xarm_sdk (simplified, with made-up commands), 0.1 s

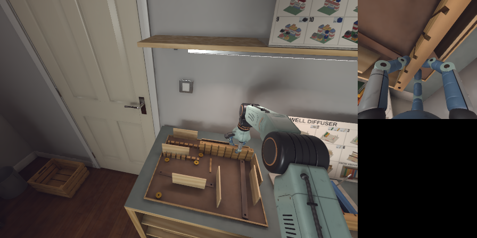R 668 32 948, 0 0 -100, 100 0 0, 22, tips 0 -25 147, 12 10 144, -14 9 144. Base. Camera 55 229 1573, 78 18 -60, 22 -98 0
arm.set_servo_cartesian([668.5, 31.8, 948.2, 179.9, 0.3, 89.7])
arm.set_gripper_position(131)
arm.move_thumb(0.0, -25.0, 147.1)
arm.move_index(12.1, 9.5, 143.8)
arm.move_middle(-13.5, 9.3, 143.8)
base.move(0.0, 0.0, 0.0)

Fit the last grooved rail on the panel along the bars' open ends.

arm.set_servo_cartesian([662.7, 34.5, 948.7, 179.9, 0.2, 89.7])
arm.set_gripper_position(43)
arm.move_thumb(0.0, -7.9, 140.5)
arm.move_index(12.1, -1.4, 140.8)
arm.move_middle(-11.4, -1.5, 140.8)
base.move(0.0, 0.2, 0.0)
